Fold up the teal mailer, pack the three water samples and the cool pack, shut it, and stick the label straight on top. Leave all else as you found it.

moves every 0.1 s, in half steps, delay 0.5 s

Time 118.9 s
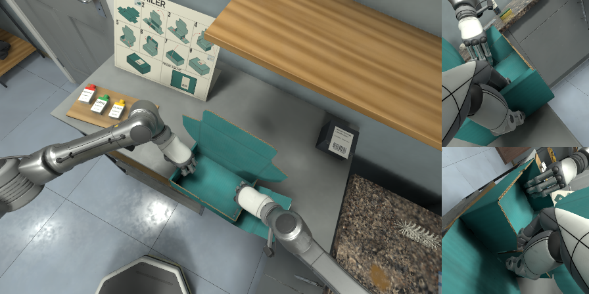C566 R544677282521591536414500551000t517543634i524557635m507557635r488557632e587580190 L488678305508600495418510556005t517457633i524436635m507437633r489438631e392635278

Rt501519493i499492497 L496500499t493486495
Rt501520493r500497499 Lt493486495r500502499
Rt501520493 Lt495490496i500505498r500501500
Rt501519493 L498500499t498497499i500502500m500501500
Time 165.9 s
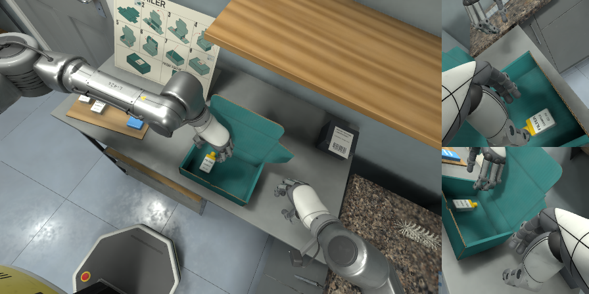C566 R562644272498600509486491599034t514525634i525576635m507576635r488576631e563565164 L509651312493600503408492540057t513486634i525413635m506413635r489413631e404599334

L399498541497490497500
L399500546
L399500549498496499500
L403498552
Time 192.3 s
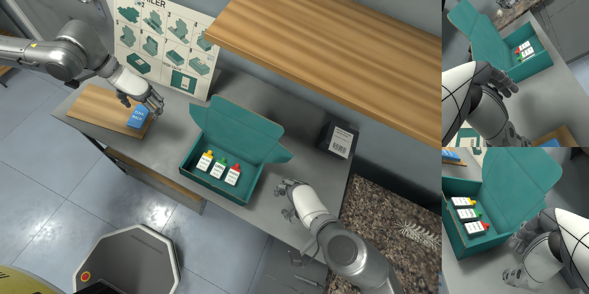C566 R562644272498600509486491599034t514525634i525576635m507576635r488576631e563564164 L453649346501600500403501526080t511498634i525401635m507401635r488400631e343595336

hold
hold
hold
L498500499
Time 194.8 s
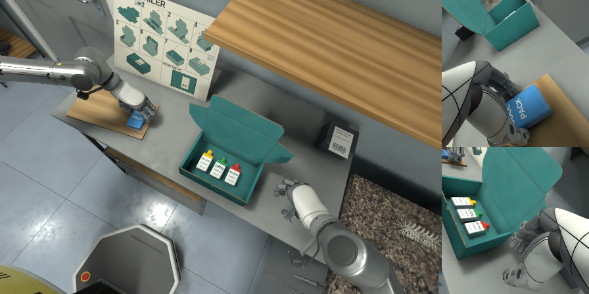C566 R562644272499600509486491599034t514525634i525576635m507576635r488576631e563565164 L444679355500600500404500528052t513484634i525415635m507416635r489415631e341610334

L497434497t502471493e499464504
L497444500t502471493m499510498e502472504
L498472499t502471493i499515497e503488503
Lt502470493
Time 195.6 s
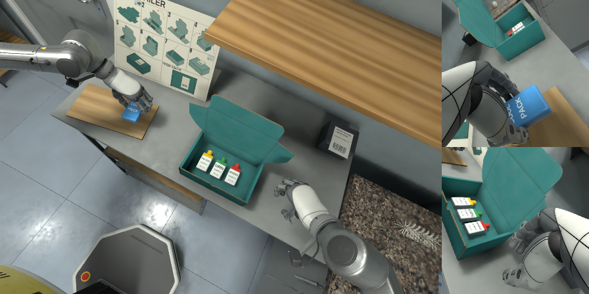C566 R562644272499600508486491599034t514525634i525576635m507576635r488576631e563565164 L444665355500600500404500528049t513482634i525417635m507417635r489416631e339602334

L515418479t502470493
L541440451500496500500t501470493
L559466432500494500500t501471493e537484512
L568484424500494500500t501471493
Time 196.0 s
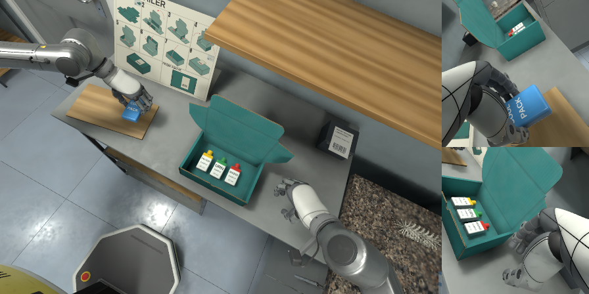C566 R562644272499600508486491599034t514525634i525576635m507576635r488576631e563565164 L444664355500600499404500528049t513482634i525417635m506417635r489416631e339601334

L570496423500494500500t501470493
L571500424t501470493
L576498430t501470493
L580498439t501471493
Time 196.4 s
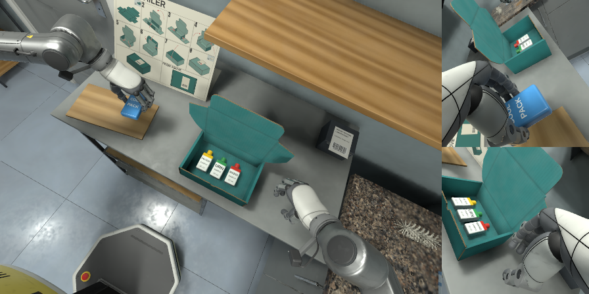C566 R561644272499600508486491599034t514525634i525576635m507576635r488576631e563565164 L450651349500600500403500526049t513482634i525417635m506417635r489416631e341595335

L584498442500504497500t501471493e592510509
L589498449501506498500t501470493
L591500453501508498500t501470493
L591500459500510497500t501470493
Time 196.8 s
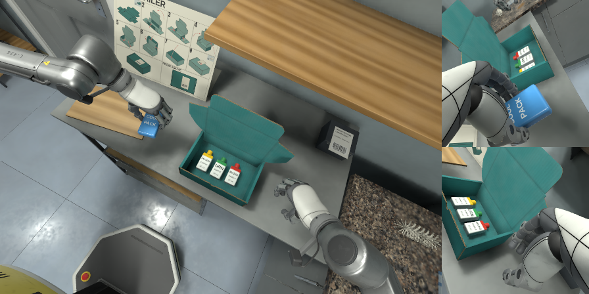C566 R562644272499600508486491599034t514525634i525576635m507576635r488576631e563565164 L466650332499600500403499523049t513482634i525417635m506417635r489417631e352596338

L592498462500510497500t501471493m500510498
L592498462501510498500t501471493
L594500461501512498500t501471493
L594500461501512498500t501470493e602500468
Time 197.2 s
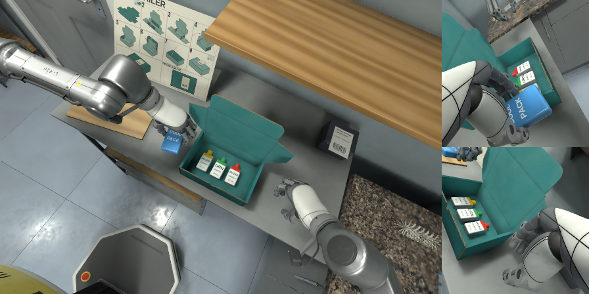C566 R562644272499600508486491599034t514525634i525576635m507576635r488576631e563565164 L485650320499600500403499526049t513482634i525417635m506417635r489417631e372598340

L592506465500510497500t500470493e599502462
L588516466500510497500t500470493e597512456
L566540474501508498500t500471493e573526459
L531568487t500471493e536544473
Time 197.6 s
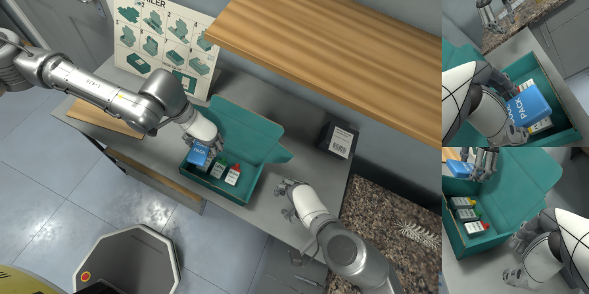C566 R562644272499600508486491599034t514525634i525576635m507576635r488576631e563565164 L504650313499600500405499532049t513482634i525417635m507417635r489417631e394600337

L505578497t500470493e513548485
L496564502t500470493
L494546501t500470493
L496530499t500471493
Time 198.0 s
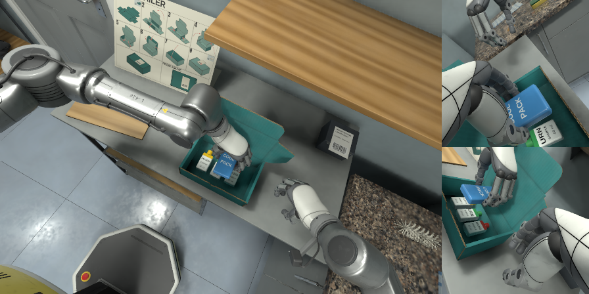C566 R562644272499600508486491599034t514525634i525576635m507576635r488576631e563565164 L526653304499600499409499541049t513482634i525417635m507417635r489416631e415600329

L497524500501500498500t500471493
L497520500t500470493
L496516499t500470493
Lt500470493
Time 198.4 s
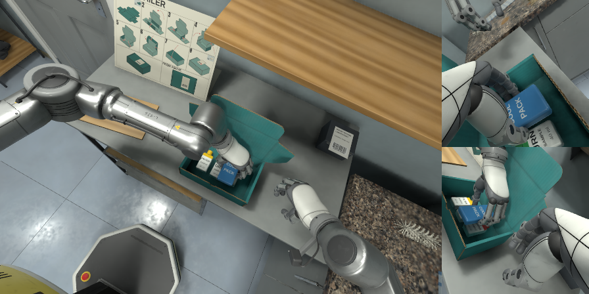C566 R562644272499600508486491599034t514525634i525576635m507576635r488576631e563565164 L529669303499600500409499542049t513482634i525417635m507417635r489417631e420609325

Lt500471493
Lt500471493
Lt500471493
Lt500470493
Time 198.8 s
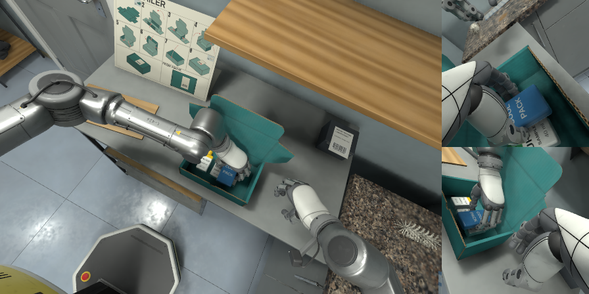C566 R562644272498600509486491599034t514525634i525576635m507576635r488576631e563565164 L529674303500600500409500542049t513482634i525417635m507417635r489417631e420613324

Lt500470493
L496496499t500471493
Lt500471493
Lt500471493
Lt499471493
Lt499471493
Lt499478495i499512498m500507498r500503500
L497494497t500492499i500504499m500503499r500501500
L497490497t500501500i500499500m500499500r500499500
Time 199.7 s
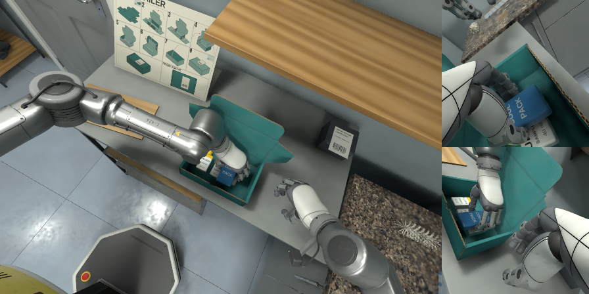C566 R562644272499600508486491599034t514525634i525576635m507576635r488576631e563565164 L529675303500600500409500542049t513482634i525417635m507417635r489417631e420613324

L497472500
L497452500i500499500m500499500r500499500
L497436497t500500499i500499500m500499500r500499500
L497428497t500502500i500497500m500497500r500497500e506458505
L497418497t499506500i500494500m500494500r500493500e506452505
L490416502500498500500t499508500i500491500m500491500r500491500e498450509
L460434516500484497500
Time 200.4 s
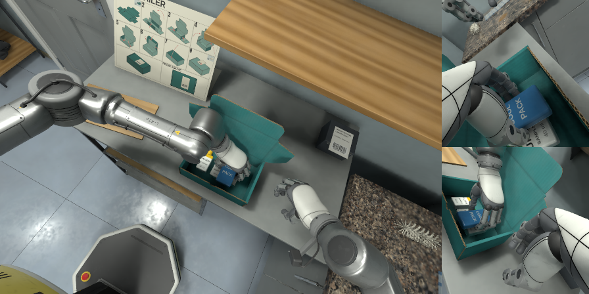C566 R562644272498600508486491599034t514525634i525576635m507576635r488576631e563565164 L529672303500600500409500542053t513485634i525416635m507415635r489415631e420612324

L429458532501472493500i500497500
L411468541500466490500t500501500
L409470541499464492500
L410472540499464492500
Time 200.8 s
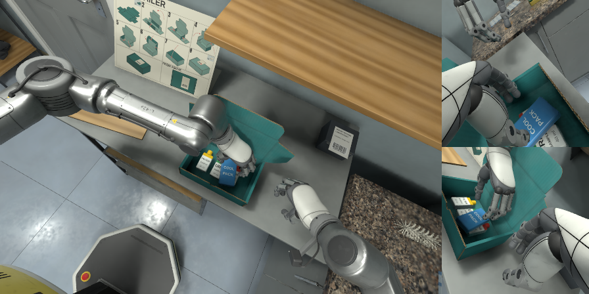C566 R562644272499600508486491599034t514525634i525576635m507576635r488576631e563565164 L529659303500600500409500542056t513486634i525414635m507413635r489413631e419603326

L413472539501464493500
L414472538501464493500
L413470539501464493500
L411472541501464493500
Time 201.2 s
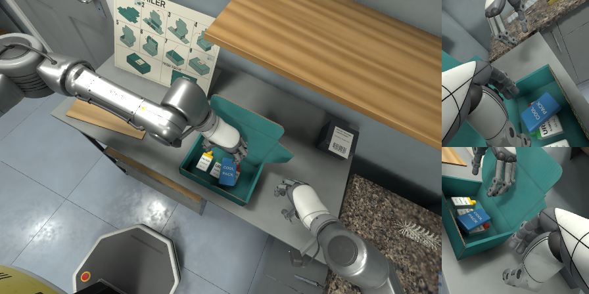C566 R562644272498600509486491599034t514525634i525576635m507576635r488576631e563565164 L519647308504600501404503528071t512493634i525406635m507405635r489406631e404598334

L411472541502464491500
L413472539502464491500e417498496
L413470539501464493500
L413470539501464493500
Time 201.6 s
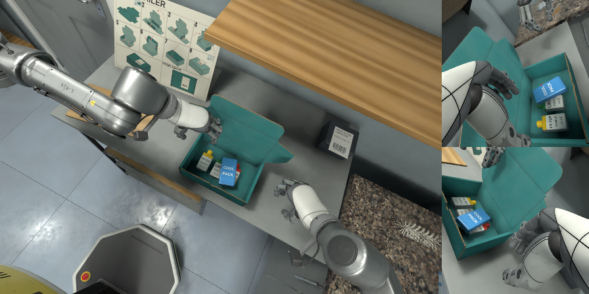C566 R562644272498600509486491599034t514525634i525576635m507576635r488576631e563565164 L499639318511599504401511498071t512493634i525406635m507405635r489405631e382600339

L413472539501464493500
L413472539501464493500
L418474539501466493500
L447484523501478496500
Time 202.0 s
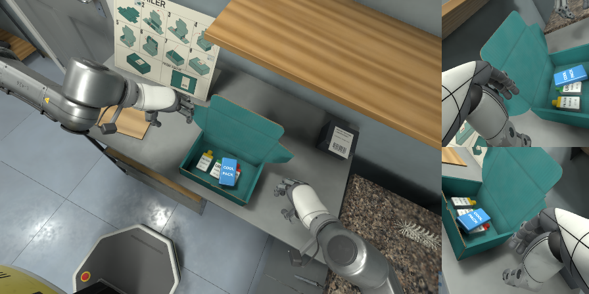C566 R562644272498600509486491599034t514525634i525576635m507576635r488576631e563565164 L480633327517598509406518471071t512493634i525406635m507405635r489405631e363601339

L481494507
hold
hold
hold
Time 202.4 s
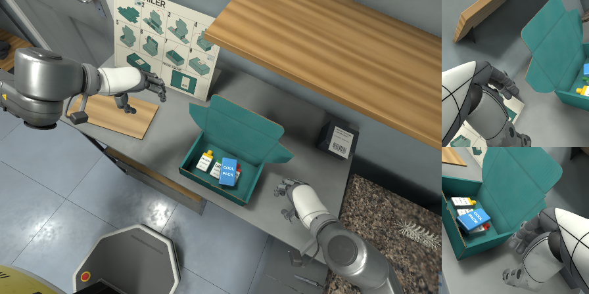C566 R562644272498600509486491599034t514525634i525576635m507576635r488576631e563565164 L462626336520597514418524447071t512493634i525406635m507405635r489405631e345600336

hold
L494500498
hold
hold
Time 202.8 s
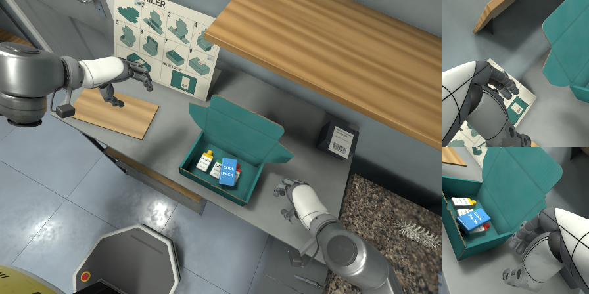C566 R562644272499600508486491599034t514525634i525576635m507576635r488576631e563565164 L456624340521596516424526440071t512493634i525406635m507405635r489405631e340599335

hold
B498498500
B490491500
B480482500
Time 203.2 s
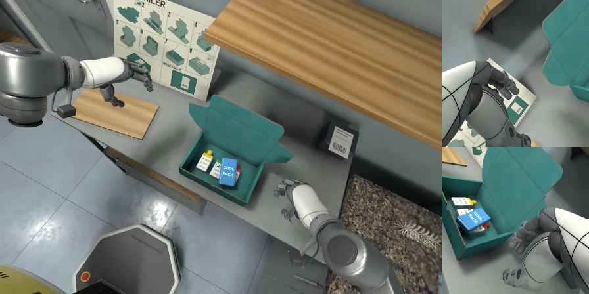C566 R562644272499600508486491599034t514525634i525576635m507576635r488576631e563565164 L456624340520597516424526440071t512493634i525406635m507405635r489405631e340599335

B470474500
B463467499
B458462499
B455460500
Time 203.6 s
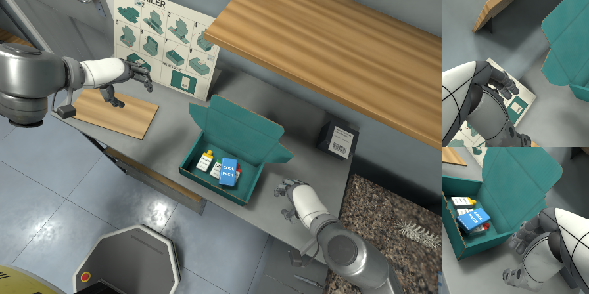C566 R562644272499600508486492599034t514525634i525576635m507576635r488576631e563565163 L456625340520597516424526440071t512493634i525406635m507405635r489405631e340599334

B456461500
B460464499
B465469499
B473476500
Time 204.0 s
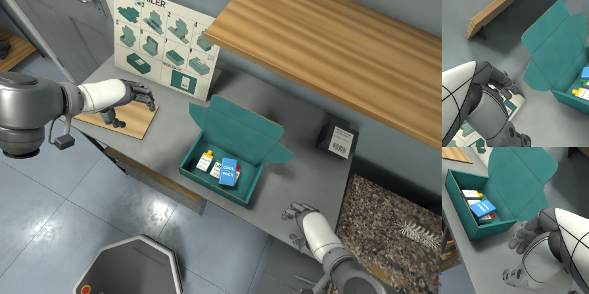C566 R566644253499600509486491599034t514525634i525576635m507576635r488576631e567565147 L461624320521596516424526440071t512493634i525406635m507405635r489405631e344599319

B483485500
hold
hold
hold
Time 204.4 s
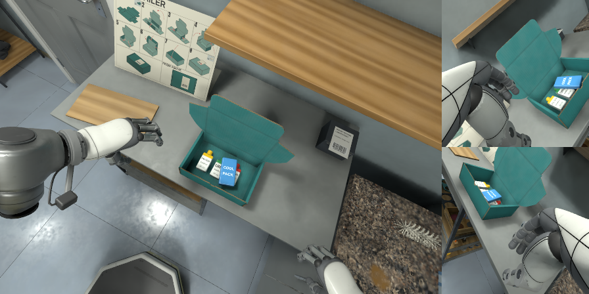C566 R574644229498600509486491599034t514525634i525576635m507576635r488576631e574565123 L468624296520597516424526440071t512493634i525406635m507405635r489405631e351599295

hold
hold
hold
hold
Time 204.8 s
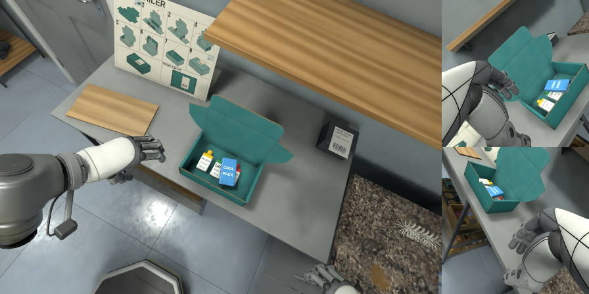C566 R576644221498600509486491599034t514525634i525576635m507576635r488576631e577565114 L470624288520597517424526440071t512493634i525406635m507405635r489405631e353599284

hold
hold
hold
R489474532511500499500i500501500r500501500 L494522508496516505500t500497500i500503500m499502500r500502500
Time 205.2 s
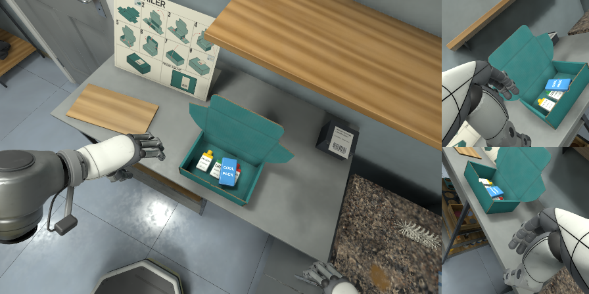C566 R575644221499600509486491599034t514525634i525576635m507576635r488576631e577565113 L470625289520597516424526440071t512493634i525406635m507405635r489405631e354599285

R479452569523500498500 L491546521494532511500t501493500i500506500m499506500r500506500
R475446586528498497500 L487556528493538512500t502490500i500509500m500509500r500509500
R477444587528498497500 L488554527491540508500t502489500i500510500m500510500r500510500
R478444583528500497500 L492550522490542502500t502489500i500511500m500511500r500511500
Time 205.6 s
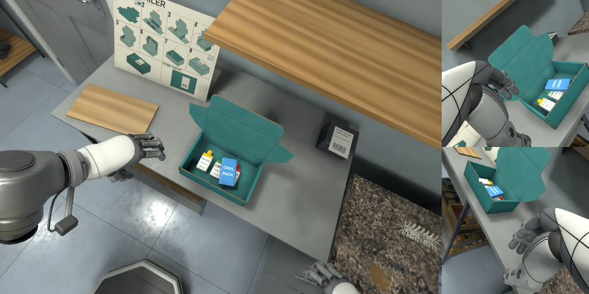C566 R575644222499600508486491599034t514525634i525576635m507576635r488576631e577565113 L470625289520597516424526440071t512493634i525406635m507405635r489405631e354599285

R476442582527502499500 L493544518491540498500t501492500i500505500m500505500r500505500
R476442579528504500500 L493536515492538494500t500498500i500505500m500505500r500505500
R475438580530504499500 L497532513492538488500t500499500m500504500r500503500
R475438578527506499500 L500528513491538482500m500501500
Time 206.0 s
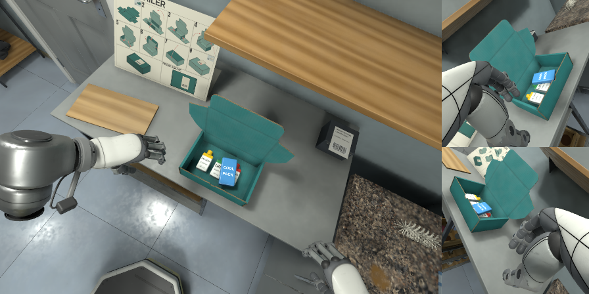C566 R572635237500597524485476596035t514525634i525577635m507576635r488577631e578565118 L468635293515599508411517458056t513485634i525414635m506413635r489413631e349599283

R475436578527508499500 L501526514494536479500t501489498i499506499m500503499
R475436578527512502500 L503522515495532475500t500499500i500501500m500501500
R475436578526514503500 L506518515496530473500t500497500i500502500m500502500
R475436578524516502500 L507514516497528469500t499504501i500497500m500500501
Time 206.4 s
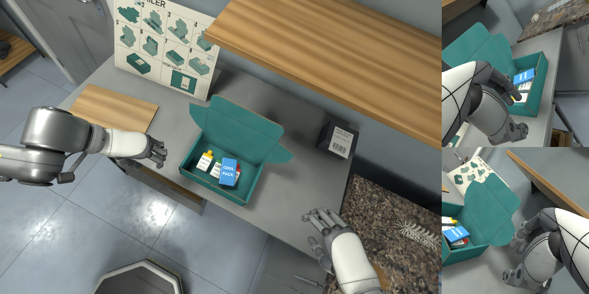C566 R568623256501590543486458590035t514525634i525577635m507576635r488577631e580565128 L467644297518598496402517486039t514477634i525422635m506421635r489421631e346597282

R475438580522520502500 L507512519500524466500i500498500
R472442584518528507500 L509512523501520464500
R469452584512536510500 L515514526501518464500
R464474574500540510500 L528528523500514472500
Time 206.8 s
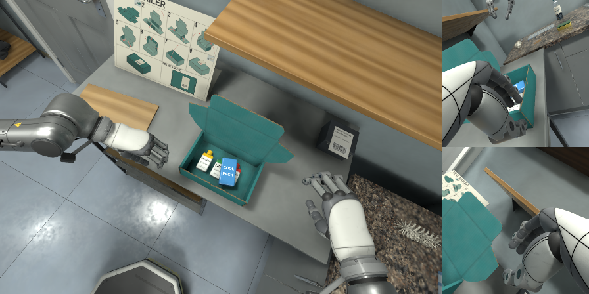C566 R564609274504581559492441581035t514525634i525577635m507576635r488577631e580562140 L469650300531594485406533509031t515472633i525426635m506424635r489423631e347602282

R459502559484540510500e437452607 L536542519503508481500m500500499
R448526540474536510500e435462600 L541546513502504491500
R440542531468528507500e435472594 L540544508
R436532546475518505500e436490595 L527526502
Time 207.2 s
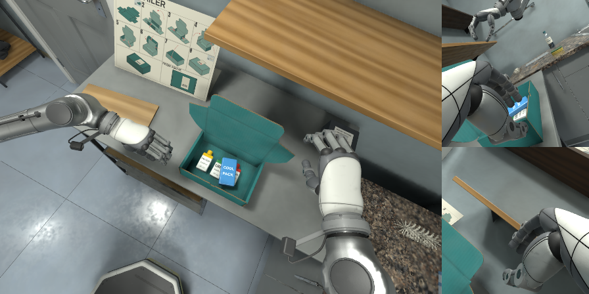C566 R559596293511572568509431572035t514525634i525577635m507576635r488577631e576554157 L472652305551583478420555525034t514474634i525424635m506424636r489423631e352619280

R435520566485508503500e436504595
R442520566e443514585
R455526554498502499500
R476538529
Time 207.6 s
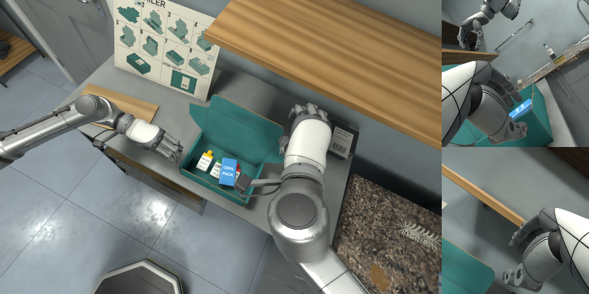C566 R551597305520580557531440573035t514525634i525577635m507576635r488577631e564543178 L479660309559576475430565529034t514475634i525424635m506424635r489423631e364632279

R494544508
R503532497
hold
hold
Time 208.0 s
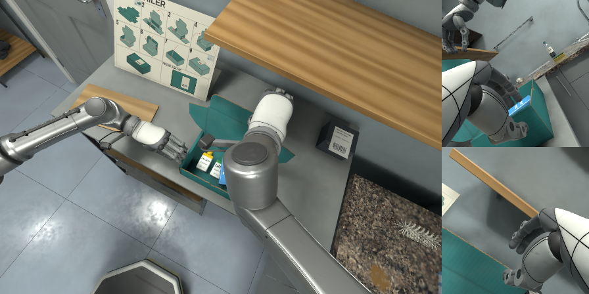C566 R537604318522587544539451578035t514525634i525577635m507576635r488577631e551541196 L483664309559577475429564530034t514475634i525424635m506424635r489423631e368634279

hold
hold
hold
R503498497 L503498497
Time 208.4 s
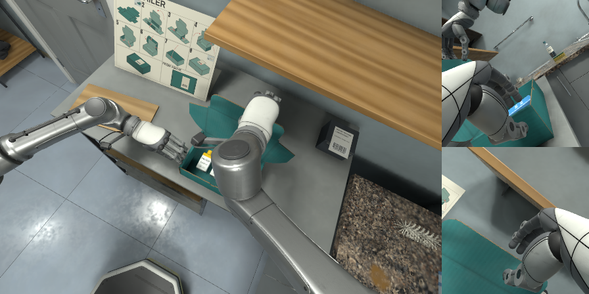C566 R536611321522587544539451578035t514525634i525577635m507576635r488577631e549547202 L483663309559577475429564530034t514475634i525424635m506424635r489423631e368634279

R504498495 L505496497
R504498495
hold
hold
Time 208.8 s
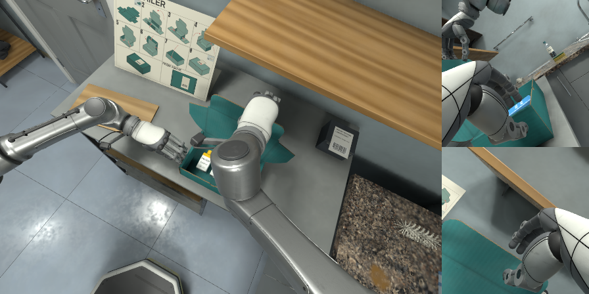C566 R535611321522587544539451578035t514525634i525577635m507576635r488577631e549547203 L483663309559577475429564529034t514475634i525424635m506424635r489423631e368634279

hold
L501498496e512514495
Le521540484
Le531562472
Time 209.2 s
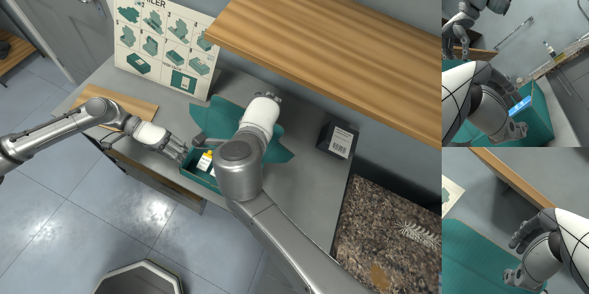C566 R536611321522587544539451578035t514525634i525577635m507576635r488577631e550547202 L483663309559577475429564530034t514475634i525424635m506424635r489423631e368634279

Le541568466
Le548564464
Le556560464
Le565556463
L501498498e570548462
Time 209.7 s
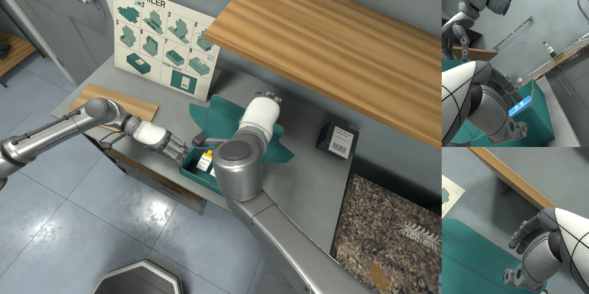C566 R536611321522587544539451578035t514525634i525577635m507576635r488577631e550547202 L483663309559577475429564530034t514475634i525424635m506424635r489423631e369638277

Le573538465
Le553520477
L501500496
hold
